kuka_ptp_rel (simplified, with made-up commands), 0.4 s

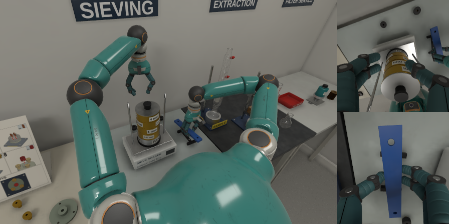R joints 118 85 -87 127 -82 78 151, 422 -226 63, 0 1 -100, -12 99 1, 24, tips 0 -21 145, 12 21 146, -12 21 147. L joints 145 33 -80 57 -67 106 -52, 547 -13 299, 0 1 -100, -35 -94 -1, 45, tips 0 32 145, 12 -30 146, -12 -30 146. Torso joints 359. Base. Camera -99 218 729, 67 -39 -63, -48 -88 4

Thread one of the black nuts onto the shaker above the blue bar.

R: PTP_REL {A1 11.83, A2 1.47, A3 5.68, A4 -5.06, A5 13.03, A6 12.63, A7 -20.91}
R: GRIP(9.7)
L: PTP_REL {A1 -5.12, A2 -0.20, A3 -6.79, A4 0.39, A5 -0.45, A6 -9.06, A7 28.05}
